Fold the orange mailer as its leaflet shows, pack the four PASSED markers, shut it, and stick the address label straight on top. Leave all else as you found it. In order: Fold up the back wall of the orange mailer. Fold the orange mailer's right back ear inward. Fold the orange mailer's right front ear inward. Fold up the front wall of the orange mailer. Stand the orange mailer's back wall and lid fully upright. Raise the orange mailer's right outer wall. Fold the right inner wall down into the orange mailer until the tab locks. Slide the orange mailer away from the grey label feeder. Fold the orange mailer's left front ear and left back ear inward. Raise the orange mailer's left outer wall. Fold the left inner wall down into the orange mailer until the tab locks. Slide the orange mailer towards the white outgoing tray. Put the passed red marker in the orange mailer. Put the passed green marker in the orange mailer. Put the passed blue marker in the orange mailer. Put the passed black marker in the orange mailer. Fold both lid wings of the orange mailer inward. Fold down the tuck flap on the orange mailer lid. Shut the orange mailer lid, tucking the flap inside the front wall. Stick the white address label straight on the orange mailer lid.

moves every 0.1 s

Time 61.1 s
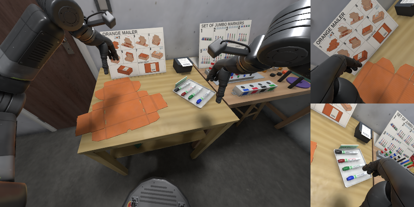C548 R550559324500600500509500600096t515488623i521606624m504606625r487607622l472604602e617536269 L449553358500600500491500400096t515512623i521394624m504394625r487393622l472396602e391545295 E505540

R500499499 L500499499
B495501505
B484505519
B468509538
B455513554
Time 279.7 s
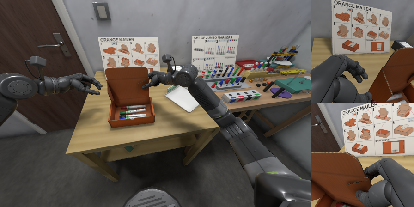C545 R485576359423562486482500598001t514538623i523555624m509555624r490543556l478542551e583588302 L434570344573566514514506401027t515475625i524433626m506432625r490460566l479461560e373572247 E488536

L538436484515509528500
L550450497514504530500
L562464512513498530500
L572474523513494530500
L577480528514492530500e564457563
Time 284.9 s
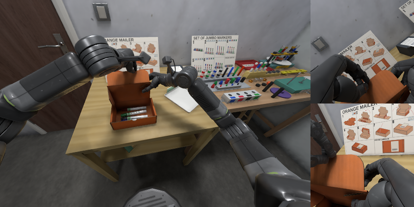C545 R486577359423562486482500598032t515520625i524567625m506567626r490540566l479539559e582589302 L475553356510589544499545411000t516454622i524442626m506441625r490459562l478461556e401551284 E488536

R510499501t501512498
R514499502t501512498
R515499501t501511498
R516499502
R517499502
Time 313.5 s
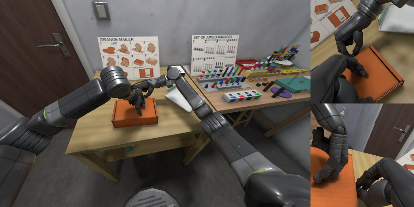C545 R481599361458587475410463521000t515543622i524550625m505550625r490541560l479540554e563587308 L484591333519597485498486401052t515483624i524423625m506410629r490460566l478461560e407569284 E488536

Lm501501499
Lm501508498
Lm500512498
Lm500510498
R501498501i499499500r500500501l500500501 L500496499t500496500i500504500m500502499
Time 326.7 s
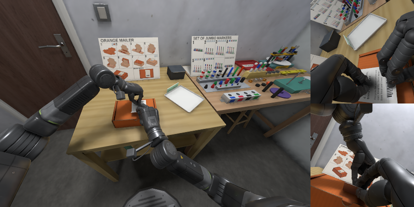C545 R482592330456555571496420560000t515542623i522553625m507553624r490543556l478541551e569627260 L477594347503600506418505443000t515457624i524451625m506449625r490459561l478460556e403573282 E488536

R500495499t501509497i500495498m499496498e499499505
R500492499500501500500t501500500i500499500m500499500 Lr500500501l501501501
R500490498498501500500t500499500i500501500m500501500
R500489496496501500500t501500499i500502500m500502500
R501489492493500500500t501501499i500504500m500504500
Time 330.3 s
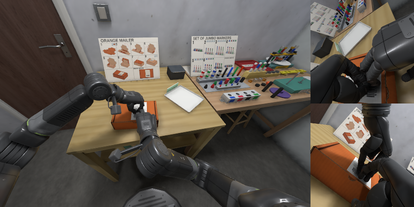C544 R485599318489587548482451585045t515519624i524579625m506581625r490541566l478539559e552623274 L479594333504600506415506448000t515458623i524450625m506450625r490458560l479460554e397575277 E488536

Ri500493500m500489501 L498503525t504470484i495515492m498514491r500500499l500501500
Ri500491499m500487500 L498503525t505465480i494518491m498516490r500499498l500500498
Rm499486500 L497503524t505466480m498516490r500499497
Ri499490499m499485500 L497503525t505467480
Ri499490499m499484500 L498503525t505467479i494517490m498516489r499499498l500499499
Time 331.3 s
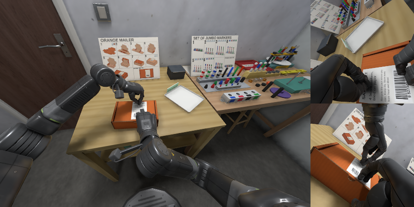C545 R485598318489587549482450585042t515519624i524575625m506579626r490541566l478539559e553623274 L478594348504600506415506447000t516452622i525452624m508452624r490456555l478458550e404573283 E488536

Lt499494496i499503499m496502499r500499498l500499498
R500514500495500498500m499480497 L501501500t499497497i498500500m497500500l500500499
R500508500498500499500m500479496 L500493499t500507500i501493502m500492502r500502502l500501501
R500501500500500500500 L499482499500500500500t499520502i502481503m499482503r500503507l501503507
R501495499m500480495e497497505 L496468499t499525502i501480502m499480502r500502508l502503510
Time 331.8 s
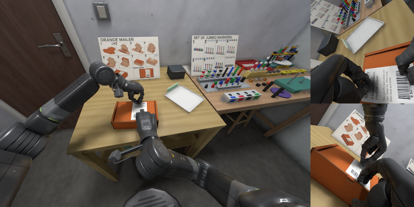C545 R485597318489585551482448583035t515519624i523568624m507572626r490541566l478539559e553623273 L478591347504600505415506447001t515460621i527445626m504443626r490458557l478459551e404571282 E488536

R502485499i500501500m499485496e489493511 L487465498t499519502i500483501m501484501r500501506
R505468500i501506501m499493498e478487519 L469472496t500509501i499492499m502492500r500500502
R512457504i501507501m500508502e478483524 L454483495t500502501i498497499r500500502
R527463515m500515503e498485522 L445487495m501500499r500500502l500500501
R542474526m500514502e522490517 L444489495t501499500r500500502
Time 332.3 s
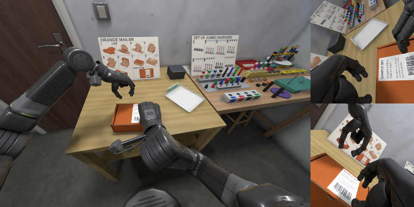C545 R490584320489586549482449584035t515520624i524573625m506566624r490541566l478539559e547617282 L462579346504600506415507447035t514478624i525429626m506428626r490459564l479461559e396566278 E488536

R554480533m500508501e537493512 L445490495r500500502
R550484529e535493508 L454491496i499501499m500501500
R531490517 L473495497t500499501r500501501
hold
R501499500 Lm501500500
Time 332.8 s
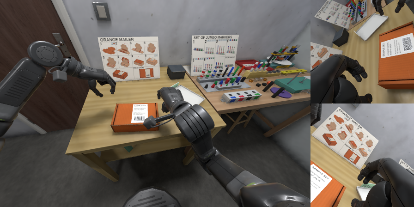C545 R508578331489586549482450585039t515519624i524574625m506574625r490541566l478539559e559614286 L443576344504600506415507447033t515477624i524430625m506429626r490460566l479461560e387564271 E488536

hold
hold
hold
hold
hold
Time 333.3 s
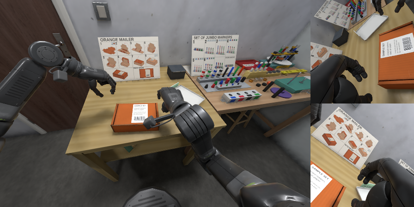C545 R508578331489586549482450584039t515519624i524574625m506574625r490541566l478539559e559614286 L443576344504600506415506447032t515477625i524430625m507429626r490460566l479461560e387564271 E488536

hold
hold
hold
hold
hold
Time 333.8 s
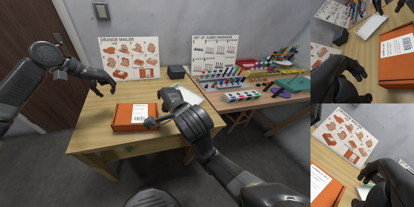C545 R508578331489586549482450584039t515519624i524574625m506574625r490541566l478539559e559614286 L443576344504600506415506447032t515477625i524430625m507429626r490460566l479461560e387564271 E488536

done
